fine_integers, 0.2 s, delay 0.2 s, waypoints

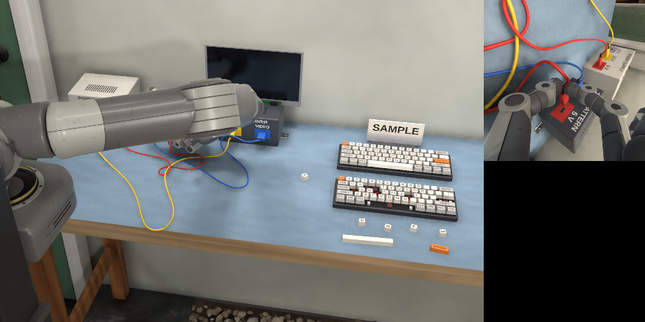R 616 -123 874, 24 77 -59, 9 59 80, 0, tips 0 -13 178, 30 126 155, 0 9 172, -30 125 157. Camera -733 -653 1822, 79 20 -58, 24 -97 0
61602,-12313,87412,2879,26355,13208,0,0,-1339,17769,3034,12591,15528,0,888,17163,-3034,12508,15664

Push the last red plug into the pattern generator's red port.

61698,-12281,87046,3143,26320,13061,21,0,849,16693,3034,12596,15522,0,-1024,16232,-3034,12730,15436
